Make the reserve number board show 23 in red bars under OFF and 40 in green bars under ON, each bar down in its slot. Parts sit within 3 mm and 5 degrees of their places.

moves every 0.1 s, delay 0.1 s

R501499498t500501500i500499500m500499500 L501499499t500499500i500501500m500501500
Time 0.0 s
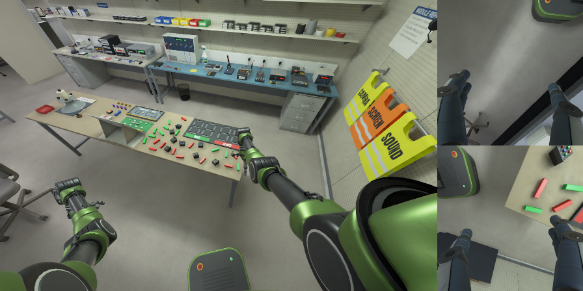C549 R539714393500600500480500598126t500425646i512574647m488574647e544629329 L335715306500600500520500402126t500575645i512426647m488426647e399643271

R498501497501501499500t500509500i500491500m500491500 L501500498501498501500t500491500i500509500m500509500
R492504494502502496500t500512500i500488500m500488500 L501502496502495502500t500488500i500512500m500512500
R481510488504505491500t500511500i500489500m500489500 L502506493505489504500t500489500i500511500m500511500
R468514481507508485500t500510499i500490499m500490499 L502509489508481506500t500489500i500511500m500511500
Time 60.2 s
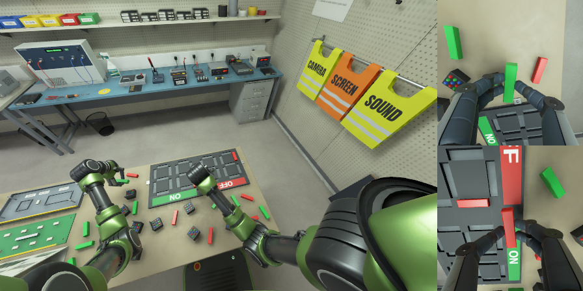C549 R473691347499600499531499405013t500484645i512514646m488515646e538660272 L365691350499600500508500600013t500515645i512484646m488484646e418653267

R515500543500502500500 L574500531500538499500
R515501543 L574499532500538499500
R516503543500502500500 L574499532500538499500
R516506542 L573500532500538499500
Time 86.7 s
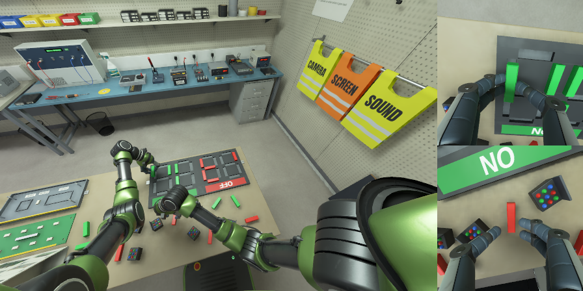C549 R441697305500600500600500506030t500476646i512523647m488523646e534660268 L397700370500600500596500526013t500516644i512486647m488486647e418642288

hold
hold
R502514500500504500500 L501506499500500502500
R504527501500508500500t500502500i500498500m500498501 L501512499500500503500
R505533501t500504499i500497499m500498500 L501516499499500503500
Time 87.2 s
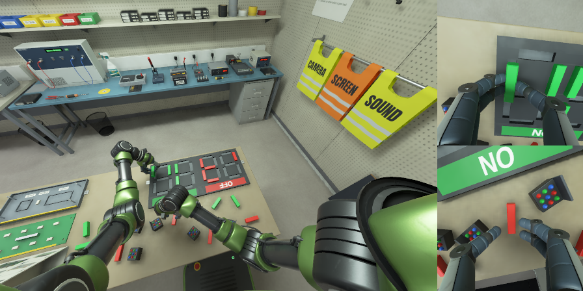C549 R441698306500600500600500505030t500476646i512523647m488523646e534660267 L397700370500600500596500526013t500516644i512486647m488486647e418642288

R503526501t500504500i500496500m500498500 L501515499t500493498i500507497m500507497
R502517500t500505500i500495500m500495500 L501511500t500498499i500503499m500502499
R501510499t500505500 L501507500t500501500i500499500m500499500
Rt500505500i500495500m500495500 Lt500502500i500498500m500498500
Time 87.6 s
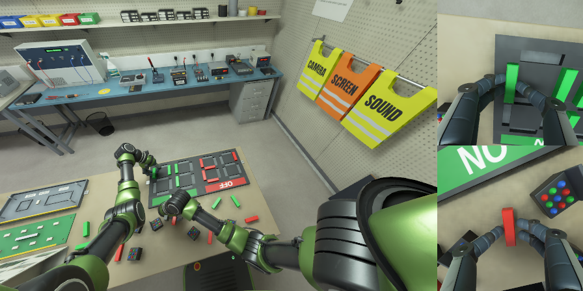C549 R442708306500600500600500499021t500481646i512518647m488520647e536660266 L396706370497600499596503526014t500517645i512486647m488486646e419642288

R501500499t500505500i500495500m500495500 L501500498t500503500i500496500m500496500
R501494499t500502500i500495500m500495500 L501493498t500504500i500495500m500495500
R501486499t500502499i500498499m500498499 L501485498501501501500t500506500i500493500m500493500
R502474500t500507497i500495498m500496498 L500475496502506501500t500503500
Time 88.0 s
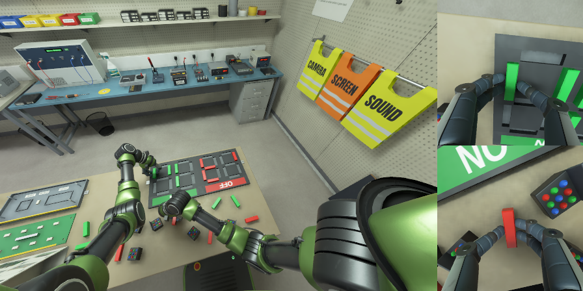C549 R442708306500600500600500499015t500483646i512515647m488516647e536660266 L397706370497600499596503526022t500521645i512482647m488481647e419642288

R503463502500499500500t500512495i500492497m500493497 L499469492503512502500t500502501
R510460509500498500500t500513495i500491497m500492497 L496468484508520504500
R518463516500497500500i500490496m500491497 L494472475513525508500
R526473525500496500500 L493477468519525514500
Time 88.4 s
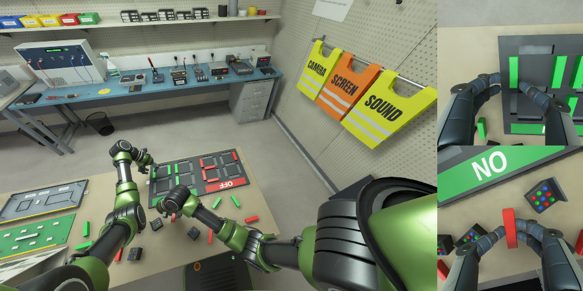C549 R444696308500600500600500500013t500485645i512515647m488516646e535660267 L395696367494600506599505511030t500524646i512477647m488477647e420644286

R532484530500496500500 L492481464522523518500
R535493533500496500500 L492484461522523522500
R536497534500497500500 L491487460519525525500
R536499535500496500500 L491490460514527528500
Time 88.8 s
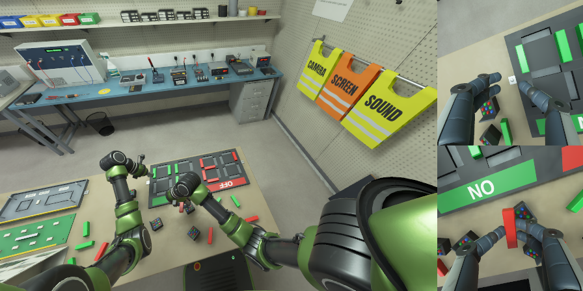C549 R454691318500600500600500505013t500485645i512515647m488516646e537660269 L392690356479592534595527487030t500524646i512477647m488477647e426655269

R536499536500496499500 L490493461510528529500
R536500536500496499500 L490495462504530529500
R535499535500497500500 L490497462499530529500
R536500535500497500500 L490498462494531529500
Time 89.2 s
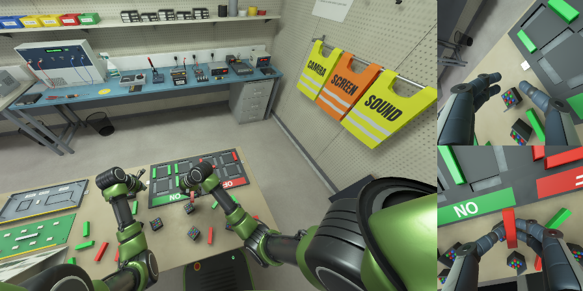C549 R466691331500600499600500509013t500485645i512515647m488516646e539660272 L388687343465577553572558462030t500524646i512477647m488477647e435661251

R536499535500496500500 L489498462491531528500
R536499535501496500500 L489498462487531526500
R535499535501496500500 L489499463483531524500
R535500535501496499500 L489500463479530522500
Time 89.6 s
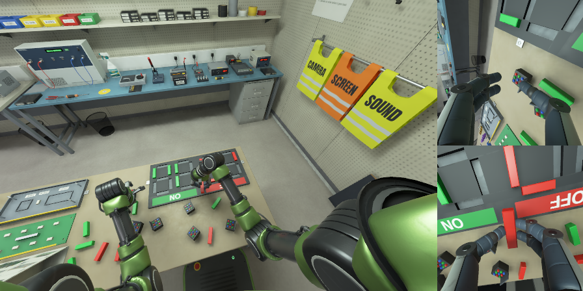C549 R478691343499600500599501514013t500485645i512515647m488516646e540660276 L384687330462572558532569435030t500524646i512477647m488477647e441662240

R536500535500496499500 L489500463477530520500
R536499535500497499500 L489501464474529517500
R536500534500497500500 L488501464472529514500
R535501535500496500500 L488503464470528510500
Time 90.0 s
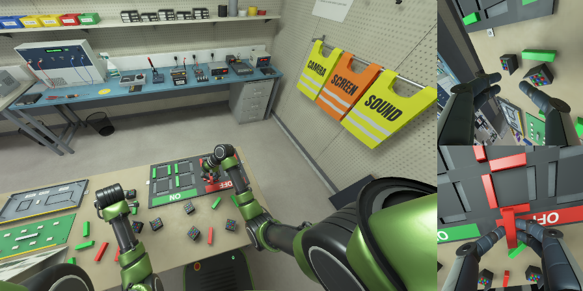C549 R489691356500600499598500518013t500485645i512515647m488516646e541658282 L380687318465579551490551414030t500524646i512477647m488477647e444662235

R535503535500496500500 L488504464469528505500
R535505535500496500500 L488505464468527500500
R534508533501497500500 L487505465469527496500
R530514529501497500500 L487505465471530495500
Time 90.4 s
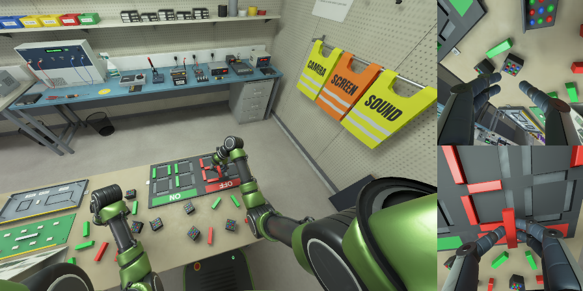C549 R500692367500600499598501522013t500485645i512515647m488516646e542656290 L376689307473590533462521410030t500524646i512477647m488477647e444662236

R525518524501497499500 L487506464475533494500
R517517515 L488505463480537494500
R510514507 L488505462484539494500
R504508502 L488504462487540494500
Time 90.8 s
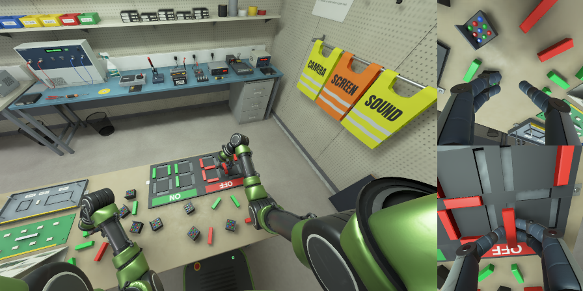C549 R509698376500600499597500526013t500485645i512515647m488516646e544654296 L372691292490599510427499431030t500524646i512477647m488477647e443662237

L488505462490541495500
L488504463493541496500
L488505463496541497500
L489506465498538498500
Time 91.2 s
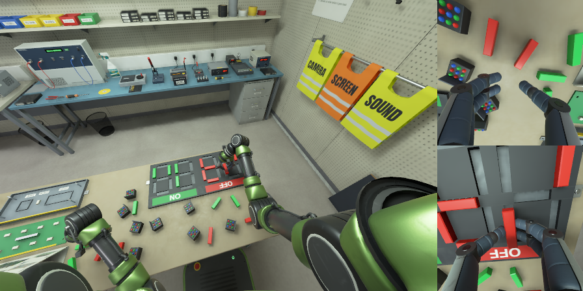C549 R510700376500600500597500526013t500485645i512515647m488516646e544654297 L368693280499600501404499473030t500524646i512477647m488477647e449662232

L490508468499533500500
L493508476500522501500
L496508485500512501500
L499506492500505500500
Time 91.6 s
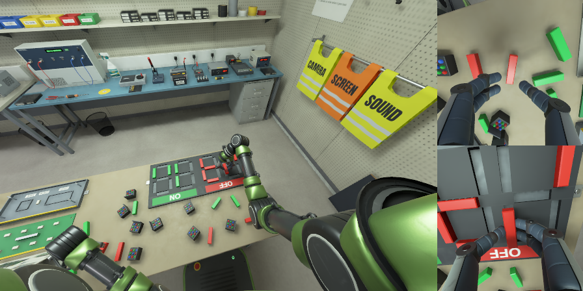C549 R509700376500600500597500526013t500485645i512515647m488516646e544654297 L365696270500600500400500509030t500524646i512477647m488477647e456661230

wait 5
R500500499 L500500499
Rt500510496
hold
hold
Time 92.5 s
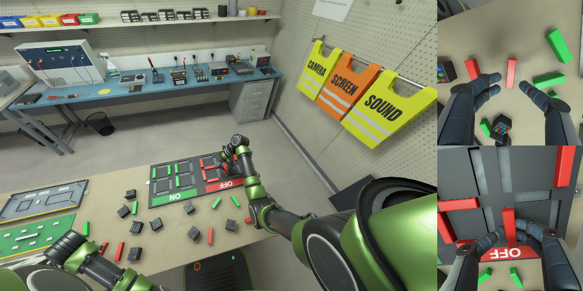C549 R509700376500600500597500526013t500485645i512515647m488516646e544654297 L364697269500600500401500511030t500524646i512477647m488477647e457661230

R500506499500501500500 L499513500
R500513499500502500500 L499526500t500499500i500501500
R500517499 L499532499t500495498i500503499m500503499
R501515499t500508497i500492497m500493497 L500527499t500496500i500504500m500503500
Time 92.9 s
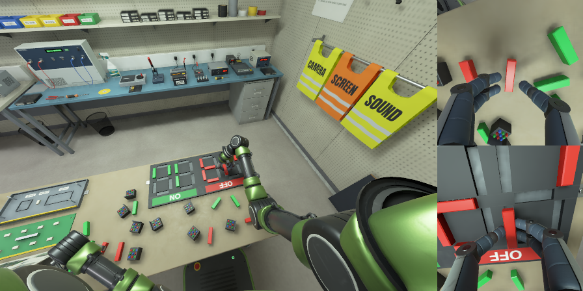C549 R509703376500600500597500524013t500485645i512515647m488516646e544654297 L364702269500600500401500511029t500523646i512477647m488477647e457661230

R501511499t500503499i500497499m500498499 L500517499500500501500t500495500i500505500m500505500
R501507499t500499500i500501500m500501500 L500509499i500504500
Rt500498500i500502500m500502500 L500504499t500495500i500505500m500504500
R500500499t500497500i500503500m500503500 L501500499t500495500i500505500m500505500
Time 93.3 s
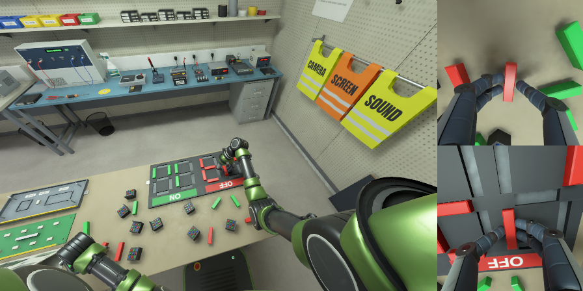C549 R509707376500600500597500524016t500484645i512516647m488517646e544654296 L364708269500600500401500511019t500518645i512482647m488482646e458661229

R500493499t500496500i500504500m500504500 L501494499t500495500i500505500
R500485498500501501500t500493500i500507500m500506500 L501486499t500499500i500501500m500501500
R498474492500504501500i500505500m500504500 L501472501500502500500t500495497i500504498m500503498
R496468483500508500500 L504461504500504500500t500490495i500507496m500506497
